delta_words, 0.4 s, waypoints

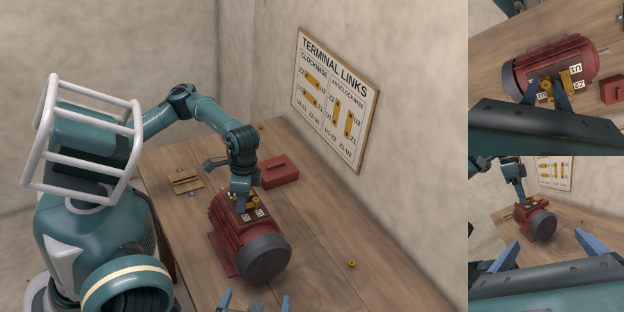R 51 845 532, 22 34 92, 98 -7 -20, 110. L 23 859 823, 0 100 0, 17 0 99, 29. Base. Camera 1074, 0 65 76, 100 0 0

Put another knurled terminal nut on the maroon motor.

R right 0 L right 6 up 42 away 46 tipnear 6 ccw 14 tipright 1 open 33
